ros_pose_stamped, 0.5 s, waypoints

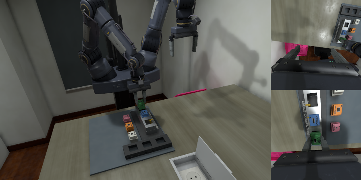R 402 -3 110, 0 0 -100, -4 -100 0, 31. L 420 237 340, 0 0 -100, 0 -100 0, 110. Base. Camera 1164 -209 586, -86 21 -46, 29 95 -11
right_pose: {position: {x: 0.4024, y: -0.0031, z: 0.1099}, orientation: {x: -1.000, y: 0.022, z: 0.001, w: 0.002}}
right_gripper: {position: 0.0308}
left_pose: {position: {x: 0.4204, y: 0.2369, z: 0.3396}, orientation: {x: 1.000, y: 0.000, z: -0.001, w: 0.001}}
left_gripper: {position: 0.1100}
base: {forward: 0.0000, left: 0.0000, turn_left: 0.000}

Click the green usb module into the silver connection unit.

right_pose: {position: {x: 0.4027, y: -0.0036, z: 0.0967}, orientation: {x: -1.000, y: 0.022, z: 0.001, w: 0.001}}
right_gripper: {position: 0.0000}
left_pose: {position: {x: 0.4204, y: 0.2368, z: 0.3397}, orientation: {x: 1.000, y: 0.000, z: 0.000, w: 0.000}}
